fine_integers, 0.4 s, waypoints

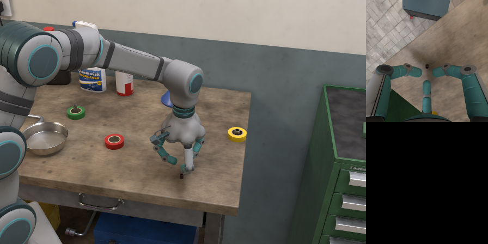R 535 77 949, 0 0 -100, 34 94 0, 28, tips 0 -24 161, 21 12 161, -20 12 161. Camera -52 -740 1771, 48 68 -56, 82 -57 3
53502,7667,94895,5442,30916,-34,2784,0,-2385,16072,2054,1216,16105,-2040,1153,16089

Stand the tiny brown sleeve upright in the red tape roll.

53587,7691,90910,5445,30924,-39,2782,0,-2391,16076,2061,1228,16099,-2044,1167,16083
